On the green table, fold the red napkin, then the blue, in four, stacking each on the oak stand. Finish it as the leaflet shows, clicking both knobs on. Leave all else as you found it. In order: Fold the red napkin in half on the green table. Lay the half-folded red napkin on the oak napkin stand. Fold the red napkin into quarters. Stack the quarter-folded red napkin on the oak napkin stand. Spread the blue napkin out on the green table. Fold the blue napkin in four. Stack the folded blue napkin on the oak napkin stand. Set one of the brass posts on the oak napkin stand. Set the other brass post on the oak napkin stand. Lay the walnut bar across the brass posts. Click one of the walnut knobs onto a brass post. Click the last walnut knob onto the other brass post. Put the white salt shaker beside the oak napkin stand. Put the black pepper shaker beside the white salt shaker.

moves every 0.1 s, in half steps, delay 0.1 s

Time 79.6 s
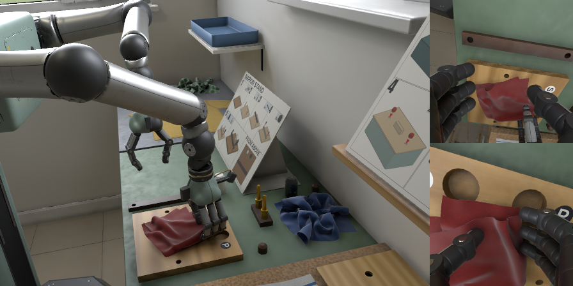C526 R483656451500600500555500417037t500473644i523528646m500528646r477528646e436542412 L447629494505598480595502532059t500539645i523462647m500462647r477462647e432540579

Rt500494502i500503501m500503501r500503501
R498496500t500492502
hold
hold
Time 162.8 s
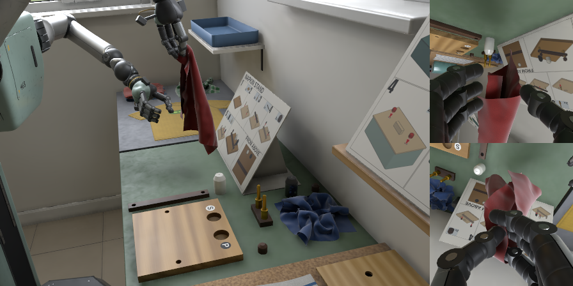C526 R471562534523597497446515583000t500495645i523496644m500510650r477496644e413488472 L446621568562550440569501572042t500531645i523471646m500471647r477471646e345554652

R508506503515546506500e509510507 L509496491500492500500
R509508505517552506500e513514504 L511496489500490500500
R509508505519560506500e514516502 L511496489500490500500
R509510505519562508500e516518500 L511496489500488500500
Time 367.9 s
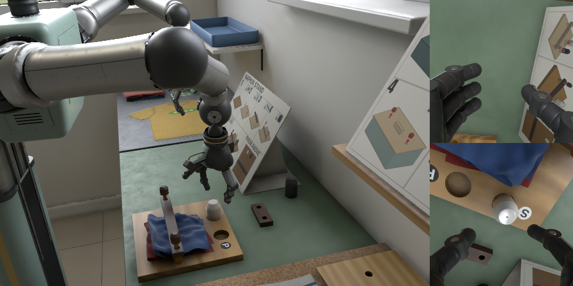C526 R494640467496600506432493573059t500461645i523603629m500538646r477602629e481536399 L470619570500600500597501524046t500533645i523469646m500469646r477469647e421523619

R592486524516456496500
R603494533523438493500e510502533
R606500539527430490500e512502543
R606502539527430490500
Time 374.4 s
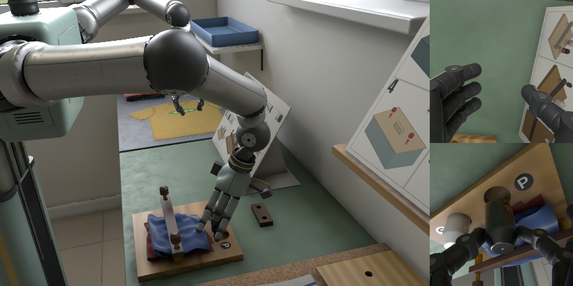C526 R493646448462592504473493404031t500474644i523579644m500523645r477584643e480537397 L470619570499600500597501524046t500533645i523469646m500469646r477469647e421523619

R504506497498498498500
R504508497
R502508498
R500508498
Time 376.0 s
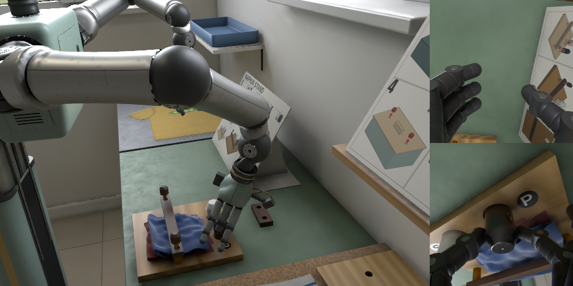C526 R494653447463593503474493404031t500474644i523579644m500523645r477584643e481543398 L470619570499600500597501524046t500533645i523469646m500469646r477469647e421523619

hold
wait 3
R498498498t500511497m500483495r500503499
R496498499t500501500m500498500r500501500
Rt500499500m500501500
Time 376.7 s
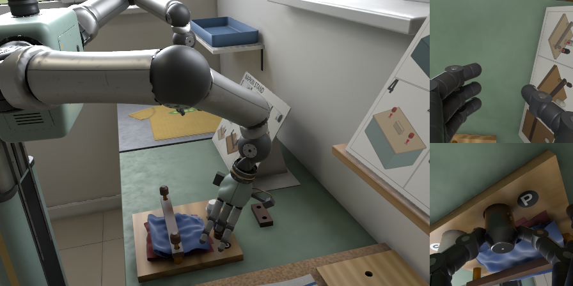C526 R494653447463593503474492404032t500474644i523579644m500524646r477585642e481543398 L470619570499600500597501524046t500533645i523469646m500469646r477469647e421523619

R498494498r500498501
R498478498t500499500
R499458496m500500499r500498501
R499440480t500495500i500504498m500504500r500502499
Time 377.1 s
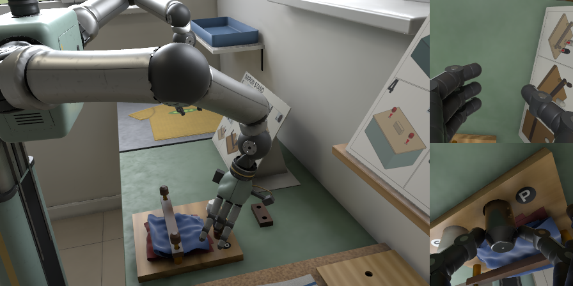C526 R494650447463593503474492404036t500472644i523579644m500526646r477583643e481542397 L470619570499600500597501524046t500533645i523469646m500469646r477469647e421523619

R502428457t500490500i500512493m500510500r500512492
R505422431t500489500i500514492m500512501r500515490
R509424412i500513492r500512491
R509432412i500510493r500507494
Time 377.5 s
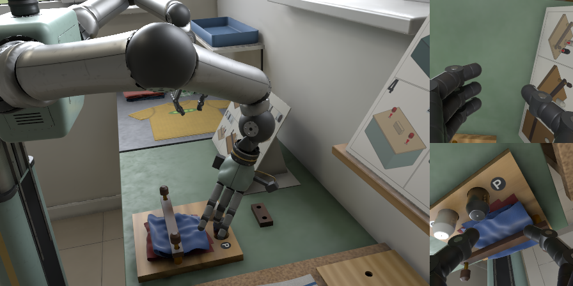C526 R495634437463593503474493404054t500464645i523590638m500535646r477595636e476533389 L470619570499600500597501524046t500533645i523469646m500469646r477469647e421523619

R506442423i500508494r500504497
R505454443i500507495e477462481
R503466459e486460498
R501482480i500503498r500504496e495476505
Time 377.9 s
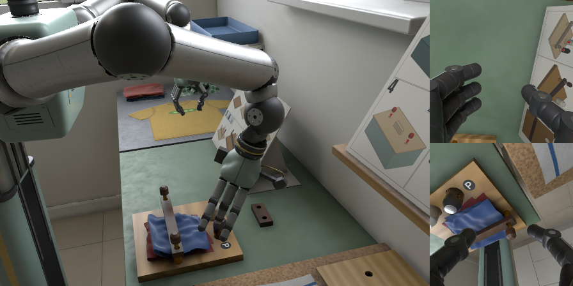C526 R497623421463593503474493404059t500461644i523601631m500538646r477598633e469525380 L470619570499600500597501524046t500533645i523469646m500469646r477469647e421523619

Rr500504496e501492506
hold
hold
hold
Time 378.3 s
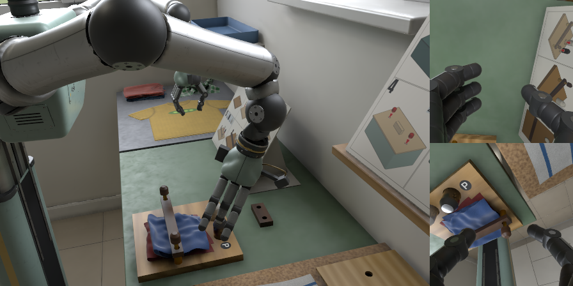C526 R497622420463593503474493404059t500461644i523602630m500538646r477598633e468522380 L470619570499600500597501524046t500533645i523469646m500469646r477469647e421523619

hold
hold
hold
R498498500
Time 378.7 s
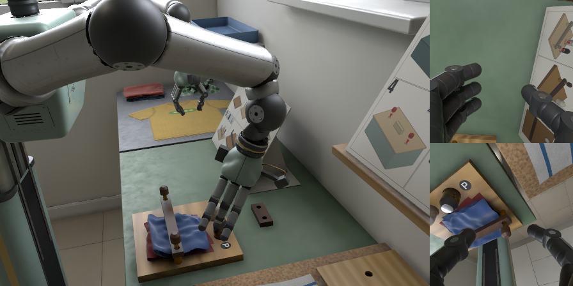C526 R497622420463593503474493404059t500461644i523602630m500538646r477598633e468522380 L470619570499600500597501524046t500533645i523469646m500469646r477469647e421523619

hold
hold
hold
hold
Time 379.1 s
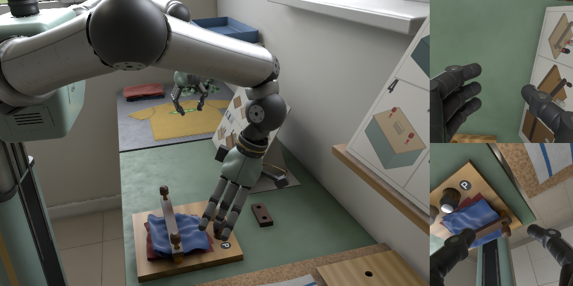C526 R497622420463593503474492404059t500461644i523602630m500538646r477598633e468522380 L470619570499600500597501524046t500533645i523469646m500469646r477469647e421523619

done
